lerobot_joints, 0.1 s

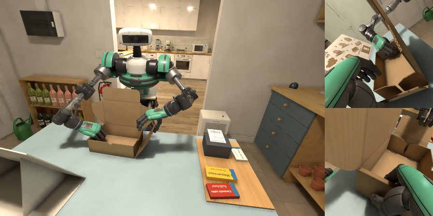R joints 66 17 -44 48 91 -100 -64, 526 -100 828, -40 5 -91, -5 100 8, 2, tips 20 41 122, 16 59 125, 4 58 123, -12 56 121, -27 55 109. L joints 60 37 -31 73 100 -87 -64, 571 181 938, 3 -30 -95, -9 95 -30, 58, tips 15 -11 124, 21 -84 126, 4 -83 125, -13 -84 122, -27 -86 109. Torso joints 220. Base. Camera 1177 303 1341, -90 -8 -43, -11 99 4
{"right_j1.pos": 66.3, "right_j2.pos": 17.5, "right_j3.pos": -43.8, "right_j4.pos": 48.3, "right_j5.pos": 91.1, "right_j6.pos": -99.9, "right_j7.pos": -63.9, "right_grip.pos": 2, "right_thumb_x.pos": 20.2, "right_thumb_y.pos": 41.2, "right_thumb_z.pos": 121.9, "right_index_x.pos": 16.4, "right_index_y.pos": 58.6, "right_index_z.pos": 125.2, "right_middle_x.pos": 4.4, "right_middle_y.pos": 58.1, "right_middle_z.pos": 123.3, "right_ring_x.pos": -12.3, "right_ring_y.pos": 55.8, "right_ring_z.pos": 120.7, "right_little_x.pos": -27.2, "right_little_y.pos": 55.3, "right_little_z.pos": 108.8, "left_j1.pos": 60.5, "left_j2.pos": 37.4, "left_j3.pos": -30.6, "left_j4.pos": 72.9, "left_j5.pos": 100.3, "left_j6.pos": -86.8, "left_j7.pos": -64.4, "left_grip.pos": 60, "left_thumb_x.pos": 15.5, "left_thumb_y.pos": -10.8, "left_thumb_z.pos": 124.2, "left_index_x.pos": 21.1, "left_index_y.pos": -83.5, "left_index_z.pos": 125.6, "left_middle_x.pos": 3.8, "left_middle_y.pos": -83.2, "left_middle_z.pos": 125.4, "left_ring_x.pos": -12.5, "left_ring_y.pos": -83.9, "left_ring_z.pos": 121.6, "left_little_x.pos": -27.4, "left_little_y.pos": -86.0, "left_little_z.pos": 109.2, "t1.pos": 219.9, "forward.pos": 0.0, "left.pos": 0.0, "turn_left.pos": 0.0}

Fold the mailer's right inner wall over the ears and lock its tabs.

{"right_j1.pos": 66.1, "right_j2.pos": 16.8, "right_j3.pos": -44.3, "right_j4.pos": 46.6, "right_j5.pos": 90.4, "right_j6.pos": -99.2, "right_j7.pos": -64.4, "right_grip.pos": 0, "right_thumb_x.pos": 19.8, "right_thumb_y.pos": 70.0, "right_thumb_z.pos": 106.3, "right_index_x.pos": 19.4, "right_index_y.pos": 38.1, "right_index_z.pos": 116.7, "right_middle_x.pos": 4.6, "right_middle_y.pos": 53.3, "right_middle_z.pos": 121.6, "right_ring_x.pos": -11.9, "right_ring_y.pos": 52.1, "right_ring_z.pos": 119.4, "right_little_x.pos": -26.7, "right_little_y.pos": 55.4, "right_little_z.pos": 108.7, "left_j1.pos": 57.0, "left_j2.pos": 38.7, "left_j3.pos": -26.8, "left_j4.pos": 68.0, "left_j5.pos": 102.1, "left_j6.pos": -83.4, "left_j7.pos": -68.1, "left_grip.pos": 59, "left_thumb_x.pos": 14.5, "left_thumb_y.pos": -10.8, "left_thumb_z.pos": 124.2, "left_index_x.pos": 21.3, "left_index_y.pos": -83.4, "left_index_z.pos": 125.3, "left_middle_x.pos": 4.1, "left_middle_y.pos": -82.9, "left_middle_z.pos": 125.6, "left_ring_x.pos": -12.5, "left_ring_y.pos": -84.0, "left_ring_z.pos": 121.7, "left_little_x.pos": -28.0, "left_little_y.pos": -85.3, "left_little_z.pos": 109.1, "t1.pos": 219.2, "forward.pos": 0.0, "left.pos": 0.0, "turn_left.pos": 0.0}
